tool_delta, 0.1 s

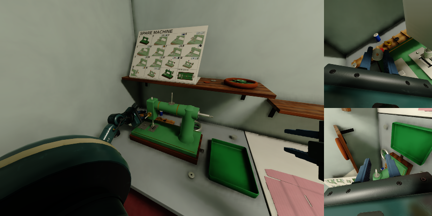R 335 203 205, 16 50 85, -8 86 -50, 37. L -108 361 603, 56 31 77, 50 61 -61, 27. Base. Head 44 27. Camera 1268, 0 46 89, 100 0 0

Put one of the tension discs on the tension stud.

R500500500 L508517464508513511491 B500500500 E500500
